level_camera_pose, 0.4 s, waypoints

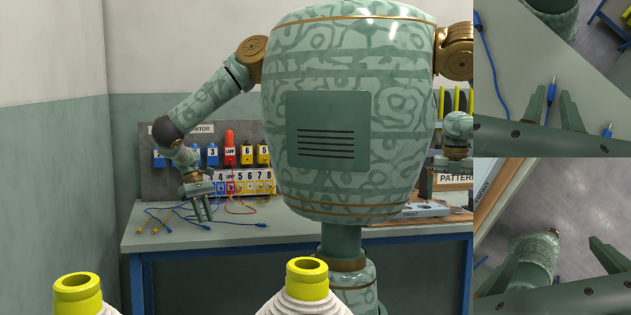R 634 337 1250, 0 100 0, 89 0 -45, 110. L -108 431 1375, 31 87 -38, -79 1 -61, 24. Base. Camera 470, 0 17 99, 100 1 0
R659584562500600500589500455110 L473608594531587462421501439024 B500500500

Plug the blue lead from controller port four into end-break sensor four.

L473613593532585458422499438024
